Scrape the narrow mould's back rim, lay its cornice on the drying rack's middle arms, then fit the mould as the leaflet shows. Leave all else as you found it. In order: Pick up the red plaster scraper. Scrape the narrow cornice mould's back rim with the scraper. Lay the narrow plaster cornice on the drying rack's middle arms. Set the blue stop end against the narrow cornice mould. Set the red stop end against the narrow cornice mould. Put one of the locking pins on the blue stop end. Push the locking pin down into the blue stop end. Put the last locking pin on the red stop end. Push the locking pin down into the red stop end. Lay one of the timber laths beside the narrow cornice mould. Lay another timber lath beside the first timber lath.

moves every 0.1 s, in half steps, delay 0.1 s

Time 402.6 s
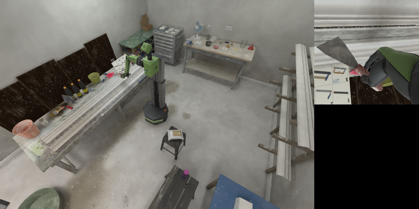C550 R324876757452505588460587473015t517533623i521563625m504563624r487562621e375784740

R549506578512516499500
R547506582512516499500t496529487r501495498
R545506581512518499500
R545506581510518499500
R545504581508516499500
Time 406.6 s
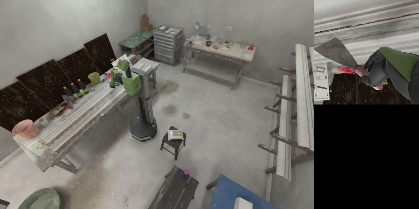C550 R285878700474493596457590496015t516533623i522562624m504563624r488563621e332791657

R493530531474502504500t498529487i499483494m500492497r501493497
R492530527474502504500
R496534522476504504500
R500536518480506504500
R499530508
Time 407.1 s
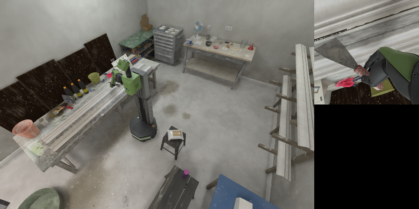C550 R283888707477514596454586477015t515532624i522562625m504563625r488563621e333793657

R494520495496500500500i499485495r500494498
R484510471498496500500t500529488i499487495
R474502452498492500500
R467498445500490500500t502528488i499489496m500493497
R467498445500492500500
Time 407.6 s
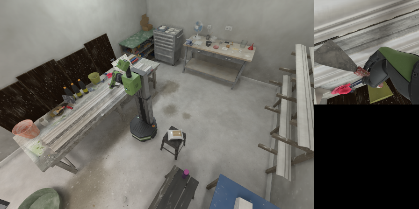C550 R280893701475518595455585472016t512531624i522560624m504563625r488565621e334797655

R467498445498492502500t502528489
R467498445498490500500t503528489
R467498445500490500500
R467498447500492502500
R467498447498492502500
